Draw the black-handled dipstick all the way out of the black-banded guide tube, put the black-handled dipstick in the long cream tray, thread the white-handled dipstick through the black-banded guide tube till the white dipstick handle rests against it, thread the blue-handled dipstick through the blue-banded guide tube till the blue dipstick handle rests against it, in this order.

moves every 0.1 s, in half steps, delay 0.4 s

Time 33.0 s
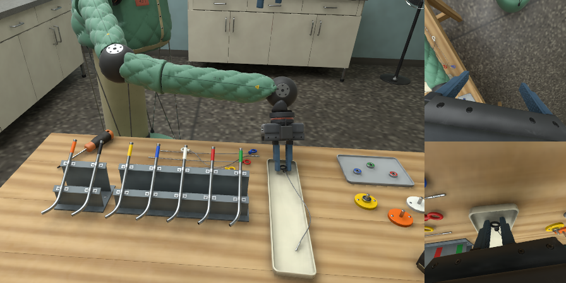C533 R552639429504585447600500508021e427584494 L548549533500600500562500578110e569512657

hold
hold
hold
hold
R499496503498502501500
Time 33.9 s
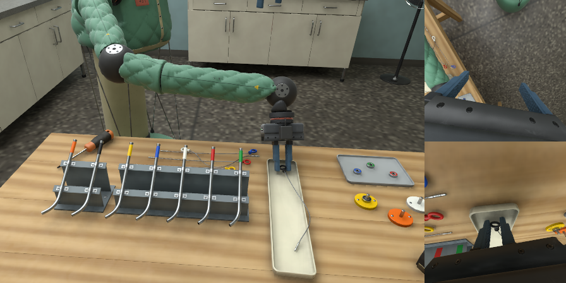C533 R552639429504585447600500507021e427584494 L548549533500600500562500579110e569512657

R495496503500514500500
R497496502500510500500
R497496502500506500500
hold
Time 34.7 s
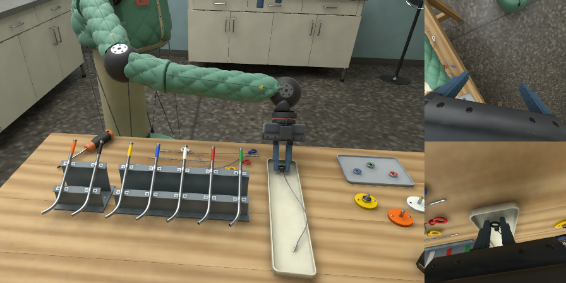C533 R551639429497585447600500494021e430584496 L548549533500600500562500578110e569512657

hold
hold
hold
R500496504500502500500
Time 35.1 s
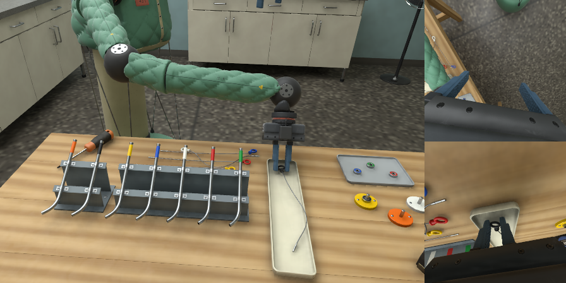C533 R551639429497585447600500494021e431584496 L548549533500600500562500578110e569512657

R499496505500506500500
R499496505500510500500
R497496507500512500500
R497496507502514499500
R497496507502514499500
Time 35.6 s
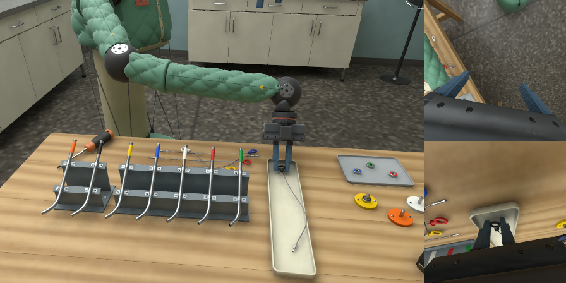C533 R551639430496585447600500492021e431584496 L548549533500600500562500578110e569512657

R499496505500512500500
R498496504500508500500
hold
hold
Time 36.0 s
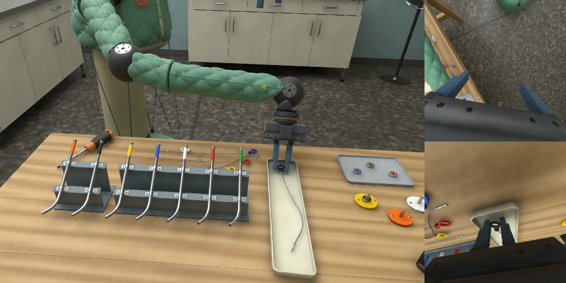C533 R551639430491585448598500483021e434585497 L548549533500600500562500578110e569512657

hold
hold
hold
hold
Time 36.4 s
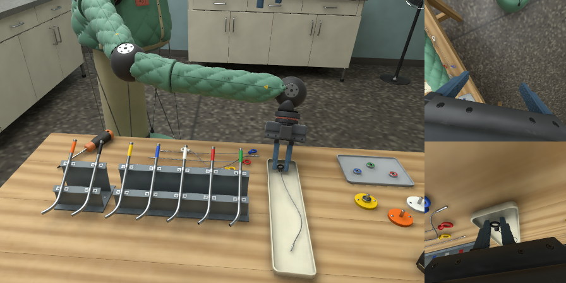C533 R550639430489585449598500479021e435585498 L548549533500600500562500578110e569512657

hold
hold
hold
hold
hold
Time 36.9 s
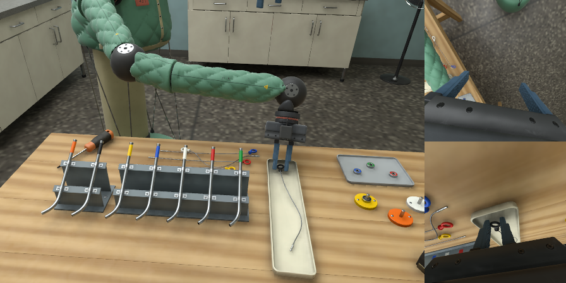C533 R551639430489585449598500479021e435585498 L548549533500600500562500578110e569512657

hold
hold
hold
hold
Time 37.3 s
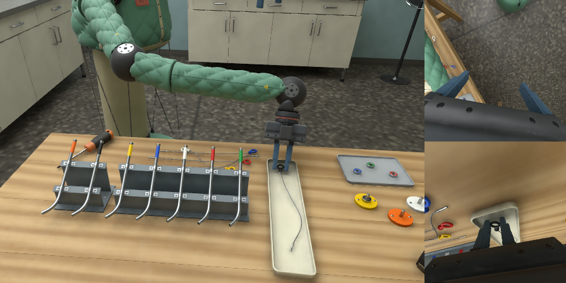C533 R551639430489585449598500479021e435585498 L548549533500600500562500578110e569512657

hold
hold
R500496504500500500510
hold
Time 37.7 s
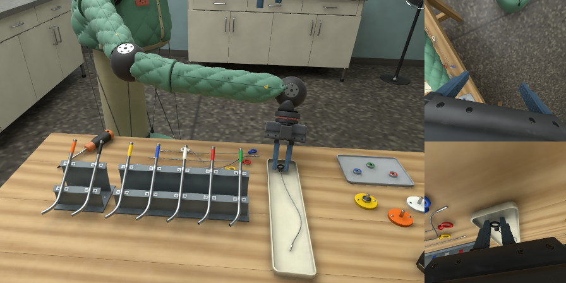C533 R551639430489585449598500479021e435585498 L548549533500600500562500578110e569512657

hold
hold
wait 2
R499490503500500500505
R499484503
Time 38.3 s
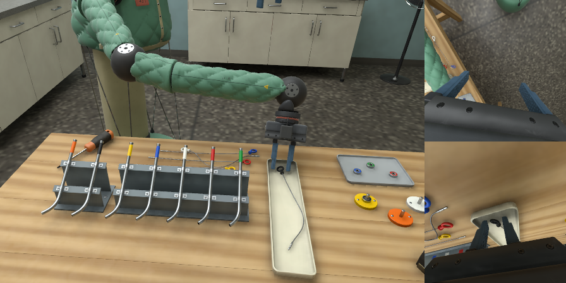C533 R551639431489585449598500479031e435585498 L548549533500600500562500578110e569512657

R499476503
R498470504
R497462502501496502500e517482506
R495458503501492502500
R493456504502486503500
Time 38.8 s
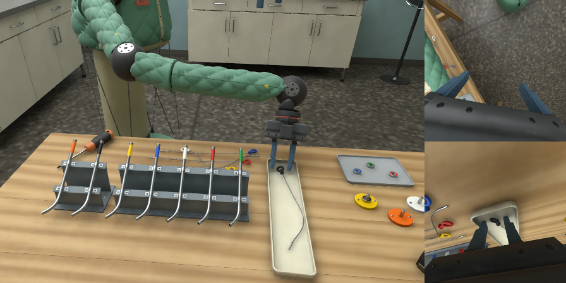C533 R551638430489585449598500479036e435584498 L548549533500600500562500578110e569512657

R490460506504478507500
R488468507505468509500
R484476507504458511500
R480484510505450513500
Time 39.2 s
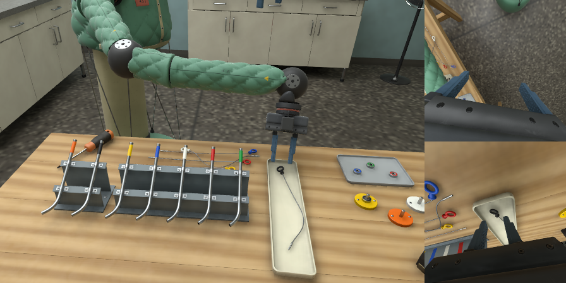C533 R550630431491585449599501484036e432580495 L548549533500600500562500578110e569512657

R478490511508446514500e471494487
R477492512508444514500e468492486
R477492512506442515500
R478494513508442514500
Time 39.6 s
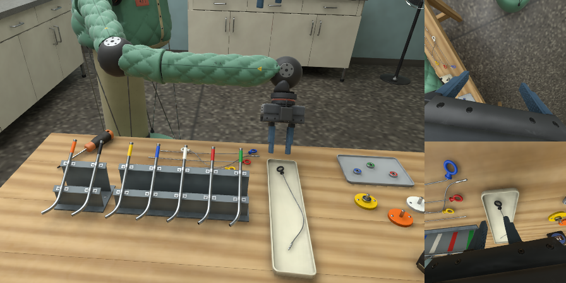C533 R547625432497587450599509510036e424578491 L548549533500600500562500578110e569512657

R478494513509442515500
R475492513507444516500
R476492514506442515500
R475492513508442514500e485494495
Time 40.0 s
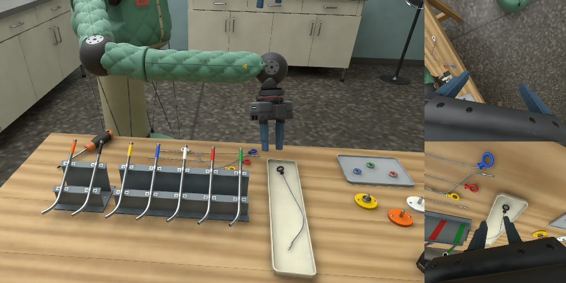C533 R543624434508589456585517550036e413576487 L548549533500600500562500578110e569512658

R473494514509442515500e491492496
R476492514508444514500e496494498
R474494515506442515500
R473494514506444515500
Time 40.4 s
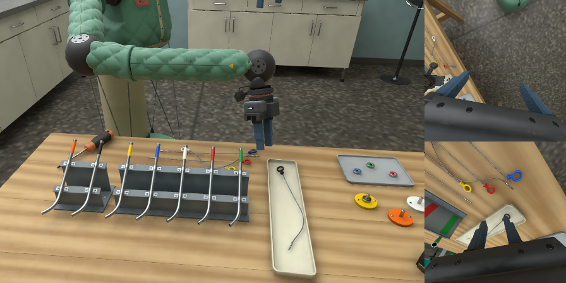C533 R538624436514593466554521582036e405574484 L548549533500600500562500578110e569512657

R473494514507444516500
R471494515509444515500
R471494515509442515500
R472500512506442515500
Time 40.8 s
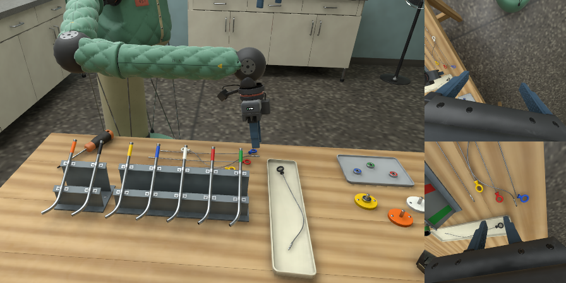C533 R532623439516596478512520597036e399572483 L548549533500600500562500578110e569512658

R478506511506442515500e524498505
R481512511506446515500e529500506
R486512508507452512500e530502508
R489516509506462510500
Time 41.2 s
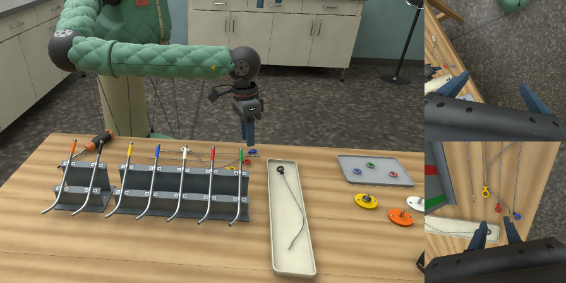C533 R526623441511599491464512592036e397571482 L548549533500600500562500578110e569512658

R491516505502470508500
R496514505501478506500
R497508502502486503500
R499502503501494502500
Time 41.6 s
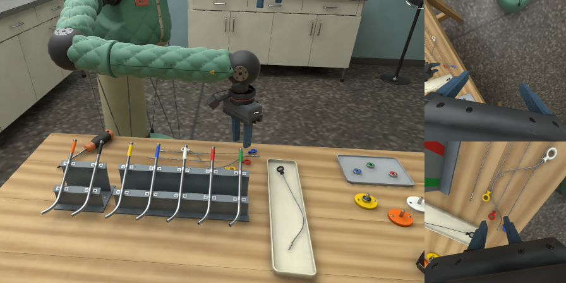C533 R523626442504600498436504576036e399570482 L548549533500600500562500578110e569512658

hold
hold
hold
R497500502500502500476
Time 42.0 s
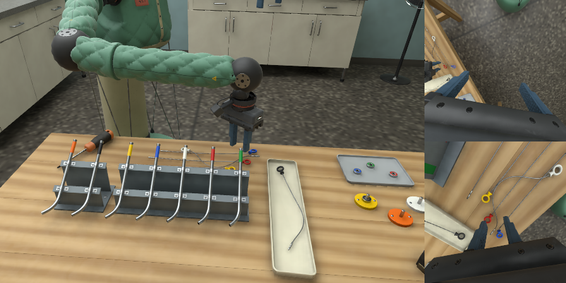C533 R522630443500600500425500566036e400571483 L548549533500600500562500578110e569512658

R495504499500504500500
R489512493500506500500
R484520489500510500500
R483526487500512500500
R484526489500510500500
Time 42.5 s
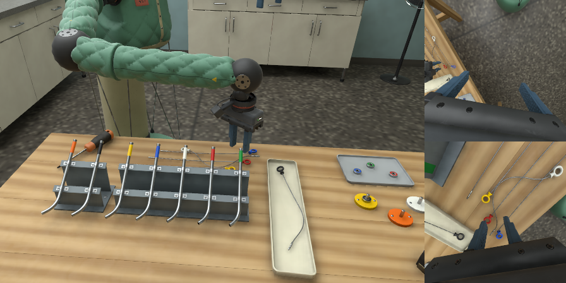C533 R521630443500600500426500567030e400571483 L548549533500600500562500578110e569512658

R489522493498508501500
R495518499
R497514502500502500500
R498510504
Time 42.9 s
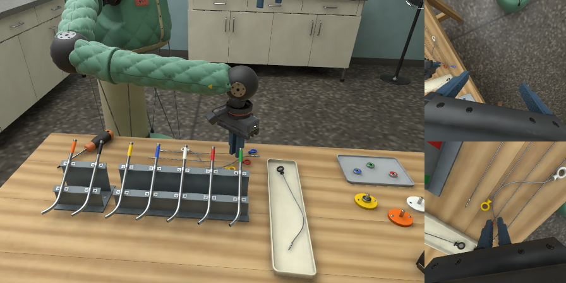C533 R519636440500600501431500572012e398574483 L548549533500600500562500579110e569512658

R499506503
R499504503
hold
hold
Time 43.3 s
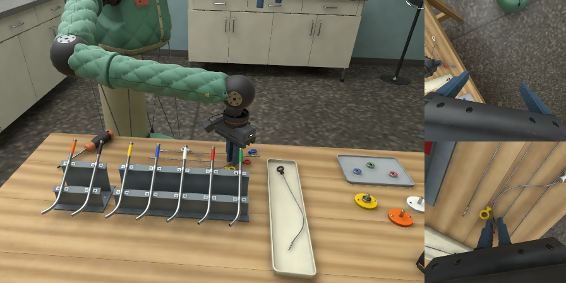C533 R517640439500600500433500574012e398576483 L548549533500600500562500578110e569512658

hold
hold
R499496503500500500488
hold
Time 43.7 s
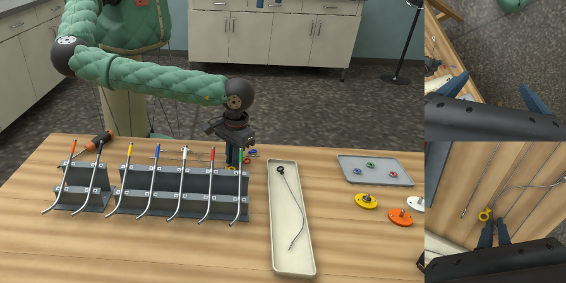C533 R517641439500600500433500574012e398576483 L548549533500600500562500578110e569512658

hold
hold
hold
hold
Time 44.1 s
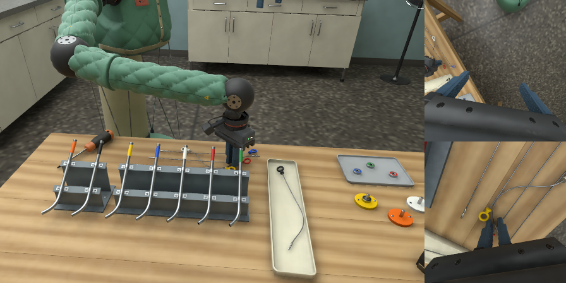C533 R517641439500600501433499574000e398576483 L548549533500600500562500578110e569512658

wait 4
R499492503
R499488503
R498480504
R496472505
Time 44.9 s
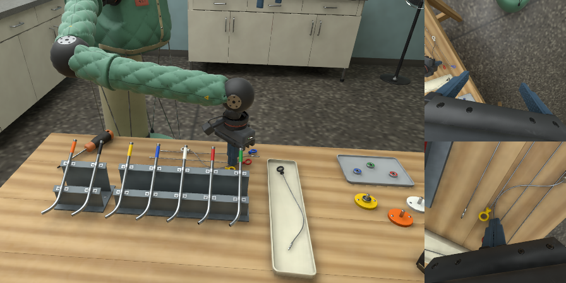C533 R517641439500600501433499574000e398576483 L548549533500600500562500578110e569512658

R492462507
R491454508500502500500e509484499
R486446508500504500500
R483438510500506500500
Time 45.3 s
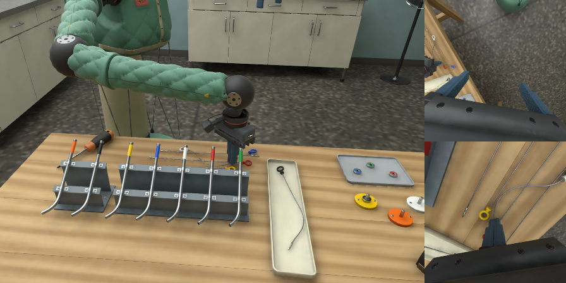C533 R517638439500600501433499574000e397575483 L548549533500600500562500578110e569512658

R477434512500508500500
R476430514500510500500
R471426515500514500500
R472428516500518500500
